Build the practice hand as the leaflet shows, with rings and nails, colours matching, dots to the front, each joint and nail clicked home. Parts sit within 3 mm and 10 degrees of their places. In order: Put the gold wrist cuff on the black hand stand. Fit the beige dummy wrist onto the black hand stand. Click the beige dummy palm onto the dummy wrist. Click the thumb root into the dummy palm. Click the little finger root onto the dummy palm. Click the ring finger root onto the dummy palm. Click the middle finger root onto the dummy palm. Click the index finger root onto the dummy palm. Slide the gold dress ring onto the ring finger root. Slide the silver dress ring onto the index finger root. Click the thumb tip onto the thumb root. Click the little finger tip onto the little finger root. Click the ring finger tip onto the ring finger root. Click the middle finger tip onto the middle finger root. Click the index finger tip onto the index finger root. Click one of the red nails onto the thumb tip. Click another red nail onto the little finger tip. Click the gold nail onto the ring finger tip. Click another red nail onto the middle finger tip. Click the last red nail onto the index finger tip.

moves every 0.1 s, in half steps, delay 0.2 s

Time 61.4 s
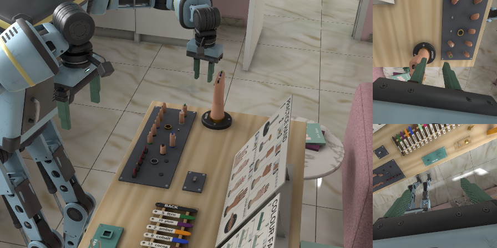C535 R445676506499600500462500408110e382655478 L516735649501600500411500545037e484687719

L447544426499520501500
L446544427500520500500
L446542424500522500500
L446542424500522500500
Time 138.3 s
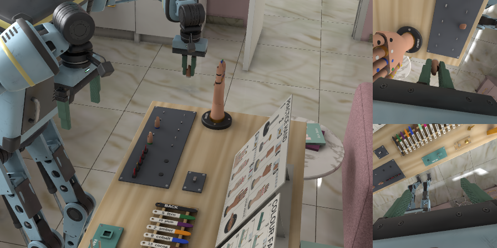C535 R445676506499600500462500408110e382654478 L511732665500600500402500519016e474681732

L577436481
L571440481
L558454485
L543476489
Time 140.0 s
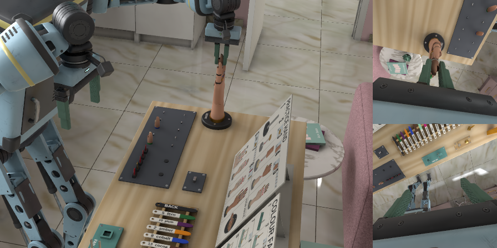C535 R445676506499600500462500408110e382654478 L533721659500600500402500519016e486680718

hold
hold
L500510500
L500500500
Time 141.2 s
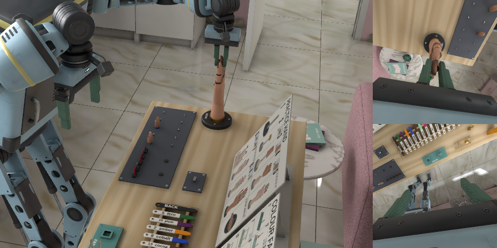C535 R445676506499600500462500408110e382655478 L533722659501600500402501519030e485680718

hold
hold
L500476500e503484497
L500448500
L496424499
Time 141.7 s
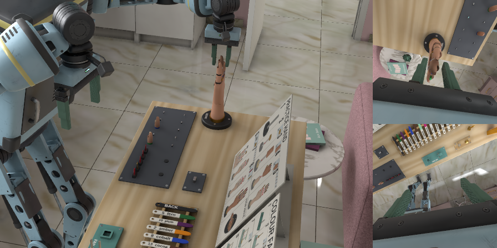C535 R445676506499600500462500408110e382655478 L533720659500600500402500519033e486679718

L485424496
L468456492
L451502489
L441542488
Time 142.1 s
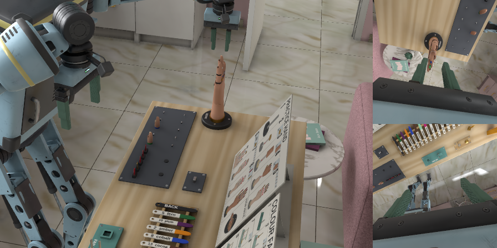C535 R445676506499600500462500408110e382654478 L530706658501600500402501519033e486674718

L437568486500500500503
L437580486
L438580485
L438580485500500503500e487518515
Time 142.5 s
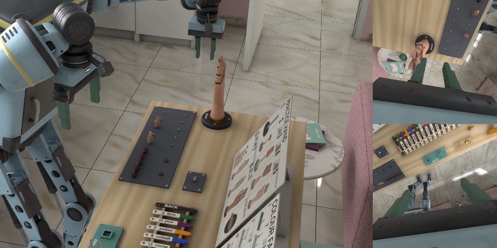C535 R445676506499600500462500408110e382655478 L516718655501600500402501519036e482679723

L439578486
L437580486
L438578485
L438580485
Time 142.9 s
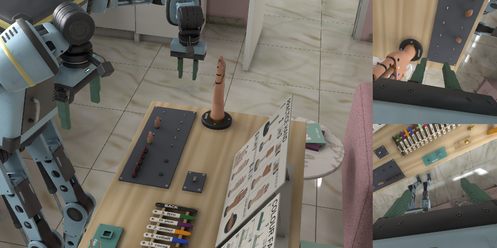C535 R445676506499600500462500408110e382655478 L503736652500600500402500519036e480684725

L439578486
L439578486
L442574486
L452560488
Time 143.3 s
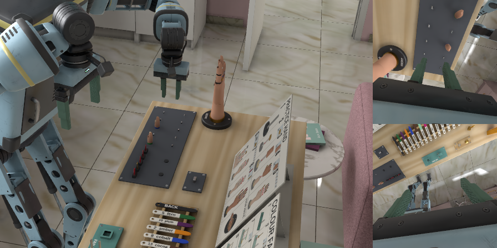C535 R445676506499600500462500408110e382655478 L489753649500600500402500519036e479692725

L466542491
L483522497
hold
hold
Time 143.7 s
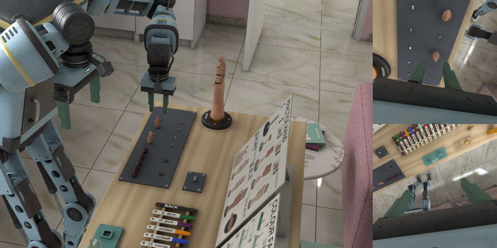C535 R445676506499600500462500408110e382655478 L482763647500600500402500519036e478697723

hold
L500520500500502500500
L500540500
L500552500
L500550500e497514494
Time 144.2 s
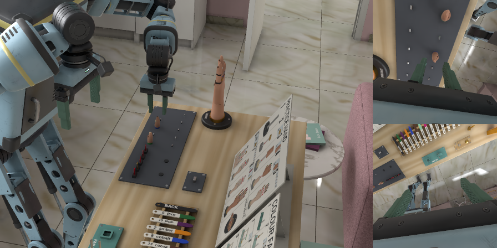C535 R445676506499600500462500408110e382655478 L481766647500600500402500520036e478699723

L500540500e499508496
L500526500e500508497
L499514499
hold
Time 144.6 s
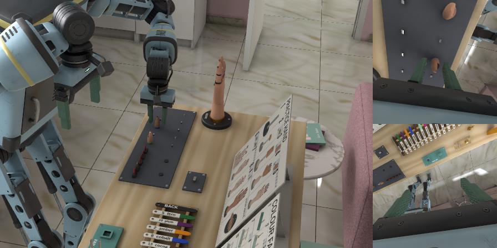C535 R445676506499600500462500408110e382654478 L482776647500600500402500520036e478702721

hold
L500500503500500500464
hold
L500500500
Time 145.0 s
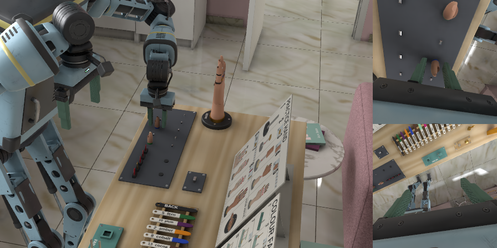C535 R445676506499600500462500408110e382655478 L482777647500600500402500520036e478702721

hold
hold
hold
L500486500
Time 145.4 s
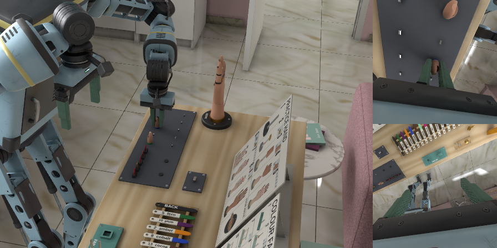C535 R445676506499600500462500408110e382655478 L482777647500600500402500520017e478702721

L500470500
L504448501
L513432504
L528418509
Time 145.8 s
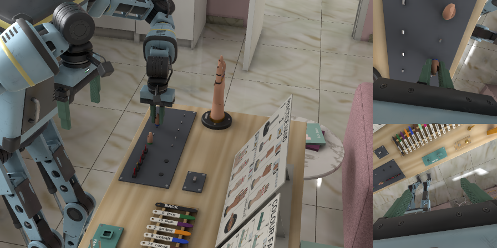C535 R445676506499600500462500408110e382655478 L482771647500600500402500520016e478699722

L542414515
L555420519
L563424522
L566426522
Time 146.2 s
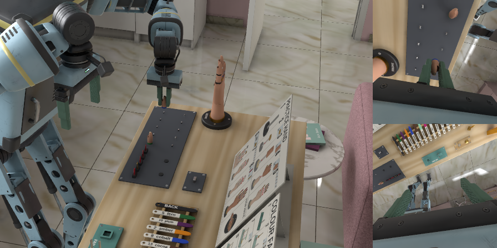C535 R445676506499600500462500408110e382655478 L491752650500600500402500520016e478691726

L569424522
L569424522e504466501
L569426522e507468499
L569426522
